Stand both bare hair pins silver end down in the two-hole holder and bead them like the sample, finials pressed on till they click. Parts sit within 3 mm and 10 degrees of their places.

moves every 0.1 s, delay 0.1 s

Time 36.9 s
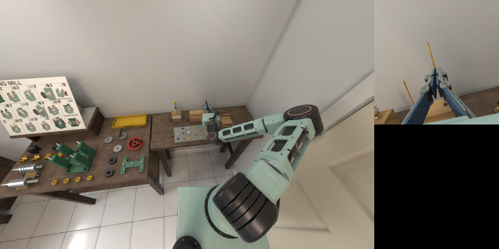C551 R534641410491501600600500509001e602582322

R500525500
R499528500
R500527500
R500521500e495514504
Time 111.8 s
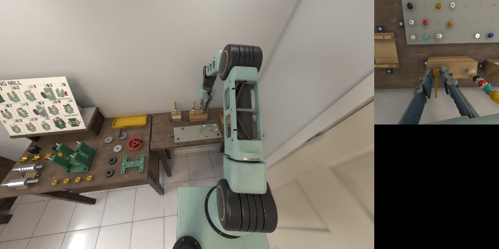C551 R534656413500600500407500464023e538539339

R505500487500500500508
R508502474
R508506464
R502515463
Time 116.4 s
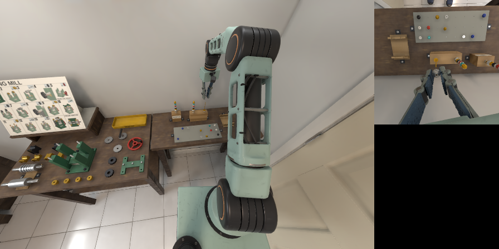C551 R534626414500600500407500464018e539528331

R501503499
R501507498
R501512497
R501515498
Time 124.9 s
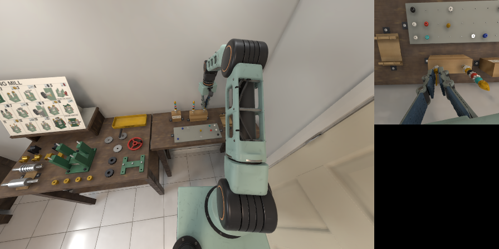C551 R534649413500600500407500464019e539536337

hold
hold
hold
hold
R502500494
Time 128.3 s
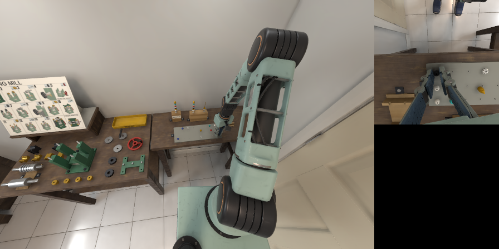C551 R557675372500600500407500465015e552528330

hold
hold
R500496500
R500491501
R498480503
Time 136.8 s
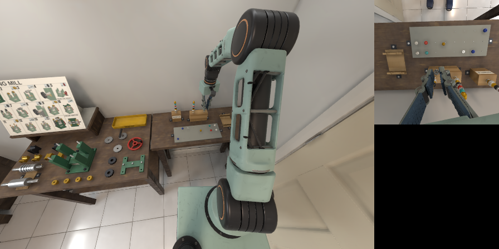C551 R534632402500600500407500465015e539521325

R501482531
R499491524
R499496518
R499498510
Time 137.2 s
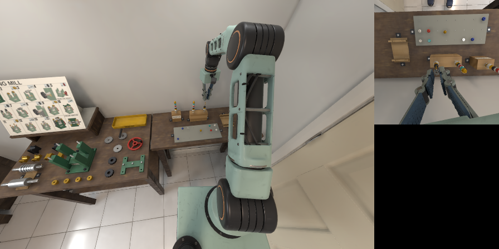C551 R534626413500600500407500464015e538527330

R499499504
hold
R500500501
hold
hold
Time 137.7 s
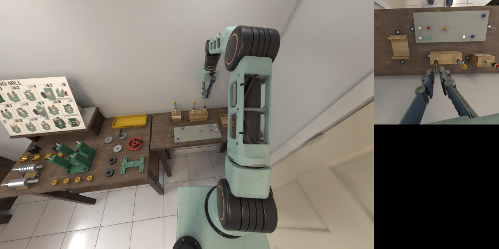C551 R534626414500600500407500464015e538527331

R500504499
R501509498
R501514498
R501517498
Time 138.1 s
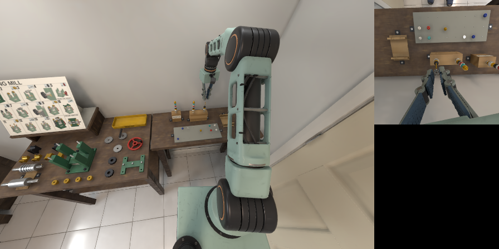C551 R534629413500600500407500464015e538528332

R500519499
R500521500
R500523500
R500523500
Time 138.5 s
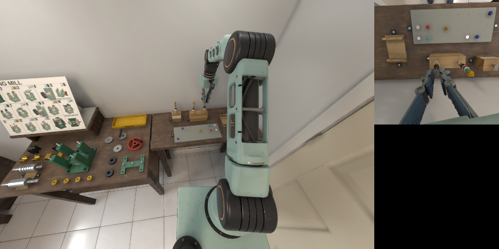C551 R534638413500600500407500464015e538531334

R500517500
R500508500501500500510
R500503500500500500508
hold
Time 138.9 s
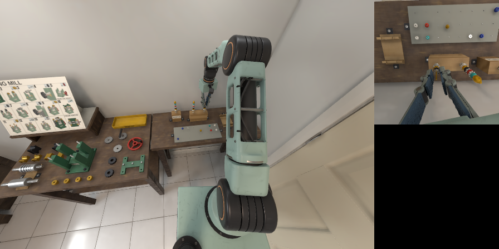C551 R534643413500600500406500465024e538533335

hold
hold
hold
R502499495
R504499489
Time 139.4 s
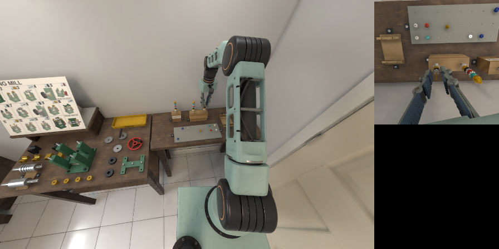C551 R534643413500600500407500464023e539533335

R508500478
R512503469500500500503
R514514465
R513526466
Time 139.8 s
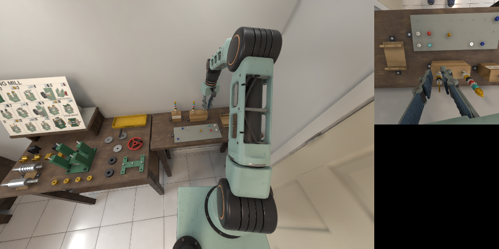C551 R538645403500600500406500465026e541525329

R512533468
R512533470
R510530473
R508526477
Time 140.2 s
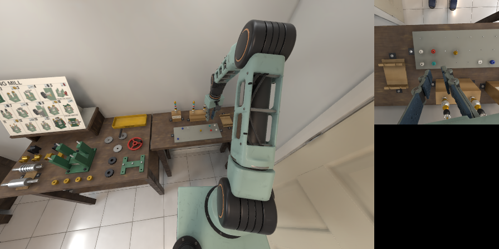C551 R543658389500600500406500465026e544525329

R506518483
R504512489
R503507494
R501504497
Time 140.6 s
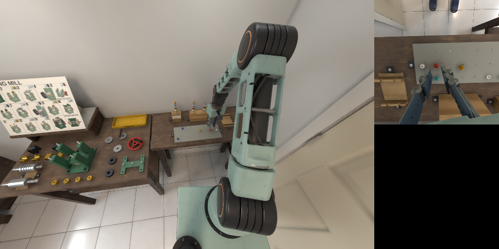C551 R545666382500600500407500464026e545526329

hold
R500500500
hold
hold
R500505500500500500495
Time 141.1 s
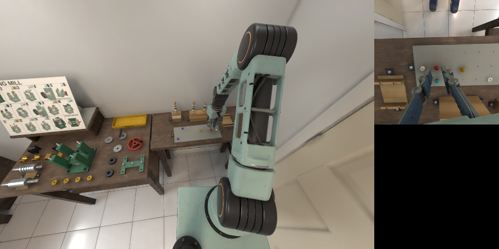C551 R546666382500600500407500465026e545526329

R500511500
R500516500
R500517500
R500514499
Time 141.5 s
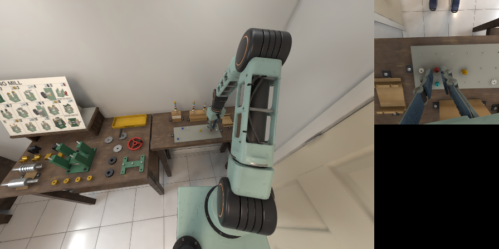C551 R546672382500600500407500465021e545530332

R500509500
R500504500
R500502500
hold
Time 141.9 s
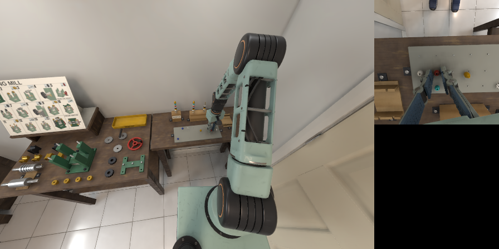C551 R546675382500600500407500465021e545531334

R500501500501500501490
R500501500501500501490
R500501500500500500490
R500501500499500500495
hold
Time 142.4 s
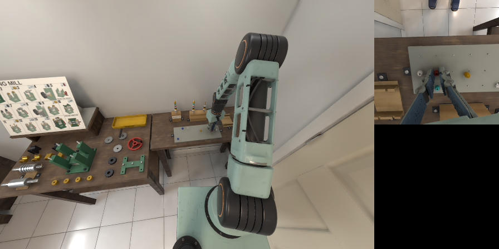C551 R546675382500600500407500464014e546531334

R500501500500500500500
hold
hold
R500496500
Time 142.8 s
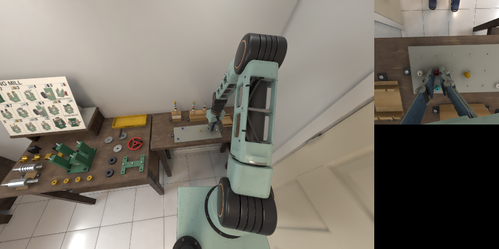C551 R546675382500600500407500464013e546531334

R500490500
R498478503
R496467508
R492456518
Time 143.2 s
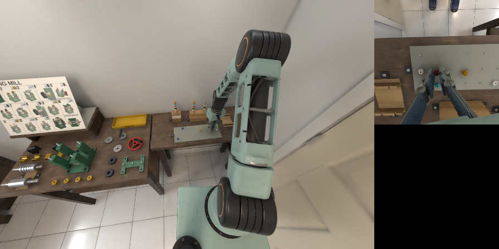C551 R545668383500600500407500464013e545526329

R488451527
R485449531
R485450531
R486450531500500499500
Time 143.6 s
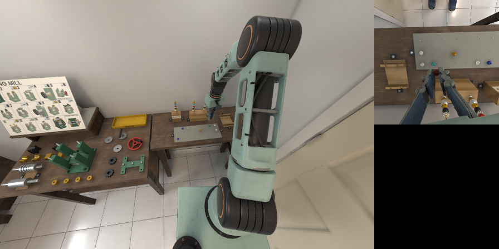C551 R540647394500600500407500464013e542522325

R487453531
R489464530
R492476529
R495487525
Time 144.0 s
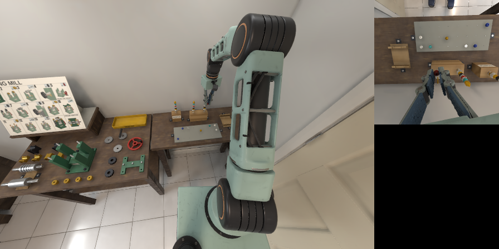C551 R535629407500600500407500464013e539524328

R497494518
R499499510
R500500505
R500500502
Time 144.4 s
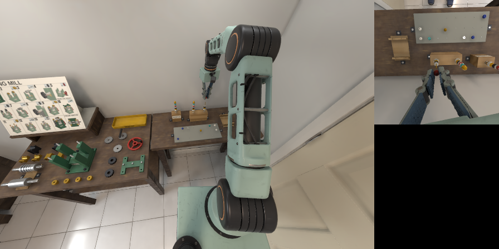C551 R534626414500600500407500464013e538527331

hold
hold
R500504499
R500509498
R501514498
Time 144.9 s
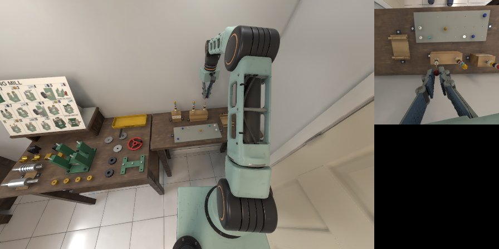C551 R534627414500600500407500464013e538528331

R501516498
R501517499
R500518500
R500521500
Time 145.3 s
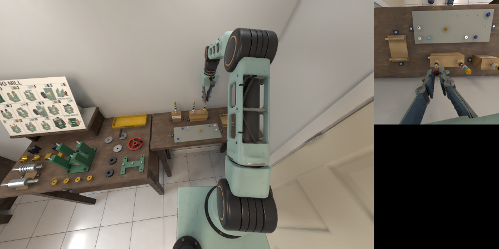C551 R534634413500600500407500464013e538530333

R500522500
R500516500
R500508500500500500510
R500502500500500500508
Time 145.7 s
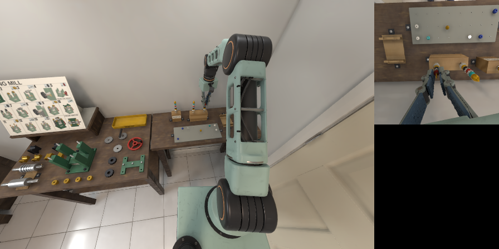C551 R534642413500600500407500464013e538532335

hold
hold
hold
hold
R502500494
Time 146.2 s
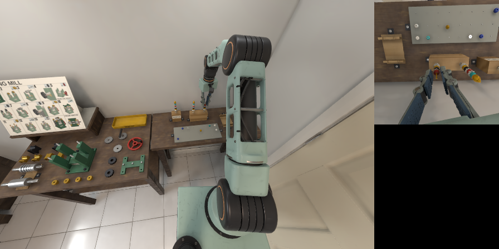C551 R534642413500600500407500464021e538533335

R503500486500500500506
R502503474
R496509465e503480483
R479519467
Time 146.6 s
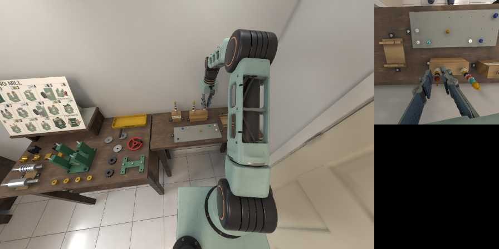C551 R535643405500600500407500464027e539526330

R463529474
R454534479
R456533480
R462528482
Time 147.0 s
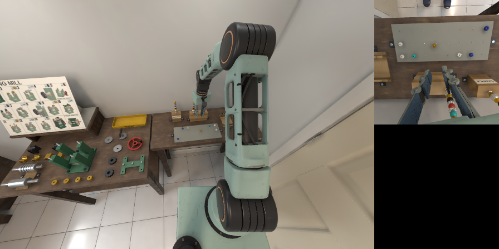C552 R519656394501600500407501464027e530527330

R467524484
R476517489
R484512492500500501500
R491507496
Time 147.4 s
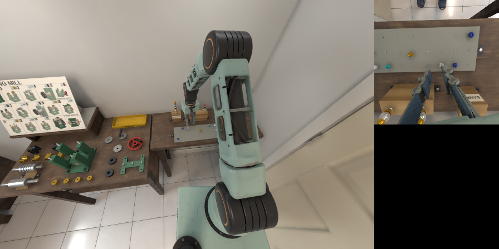C551 R507665388501600500407501464027e524530332

R495503498
R498501499
hold
hold
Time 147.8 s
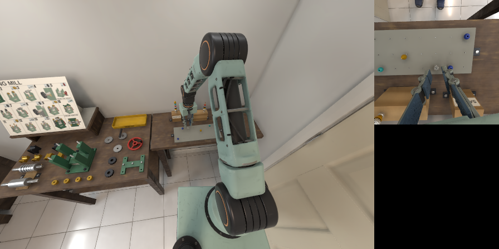C551 R505666387500600500407500464027e523530332

hold
R501505500500500500496
R501511501
R501516501
R500517501
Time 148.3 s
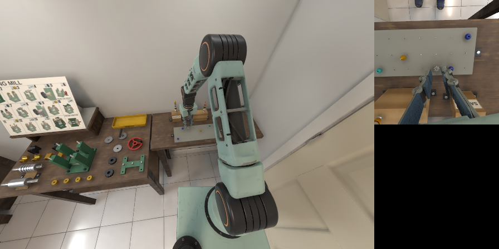C551 R505669387500600500407500464023e523533334

R500513500
R500509500
hold
R500502500
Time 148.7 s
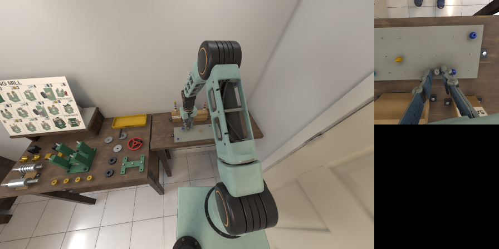C551 R505675387500600500407500464023e522536336

R499502500500500500490
R499502500500500500490
R500502500500500500490
R500501500500500500495
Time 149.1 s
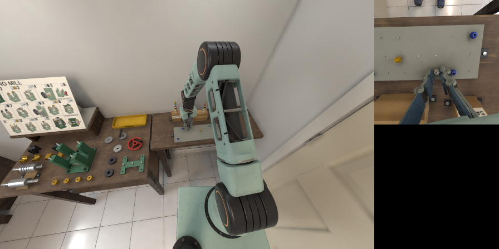C551 R505675387500600500407500464016e522536336

hold
hold
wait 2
R500497500
R501492500
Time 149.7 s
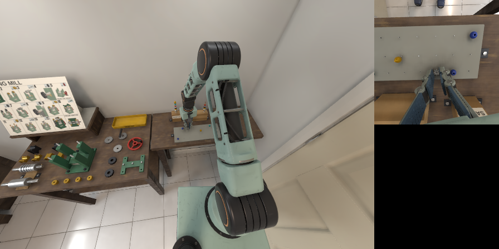C551 R505674387500600500407500464015e522535336

R502482501
R506472504
R516463510
R526459516
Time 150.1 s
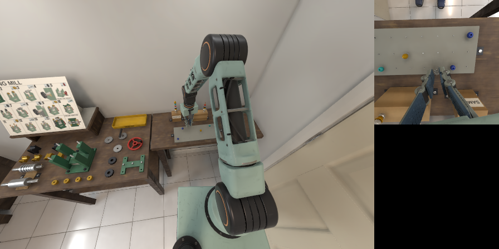C551 R508663389500600500407500464015e525529332

R531458519
R532460519
R531459519
R531459519
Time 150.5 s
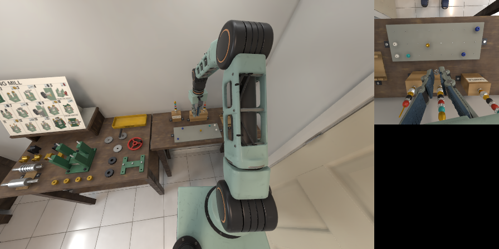C551 R522645397500600500407500464015e534523328

R531460520
R528464520
R520472522
R511480525
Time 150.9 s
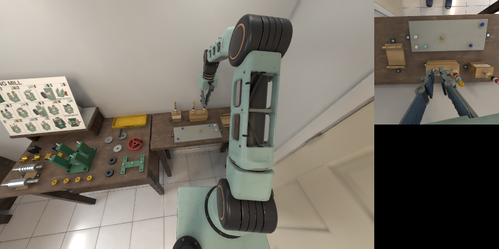C551 R533629406500600500407500464015e539523327

R503490522
R499496516
R499498509
R500499504
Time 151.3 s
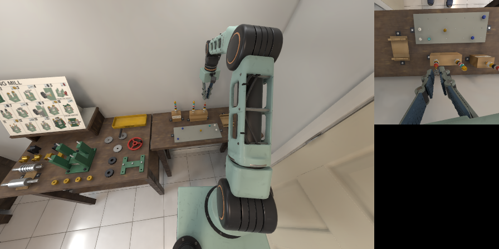C551 R534626413500600500407500464015e539527331

R500500502
hold
hold
hold
R500503499
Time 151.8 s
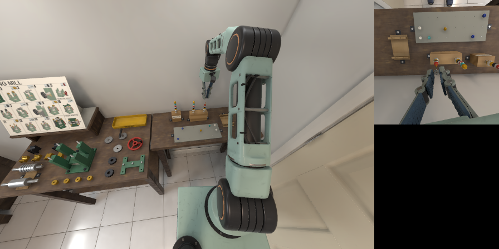C551 R534626414500600500407500464015e539528331

R500507498
R501513498
R501516498
R501514499
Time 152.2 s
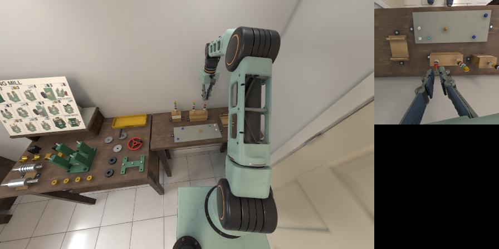C551 R534631413500600500407500464015e539529332

R500511499
R500514500
R500517500
R500513500
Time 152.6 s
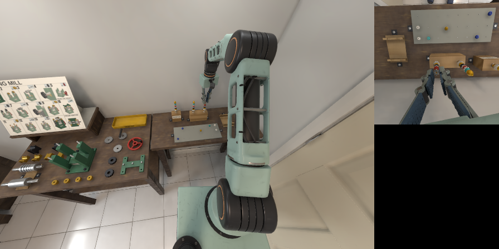C551 R534637413500600500407500464015e539531333

R499506500500500500510
R499502500500500500508
R500501500
hold
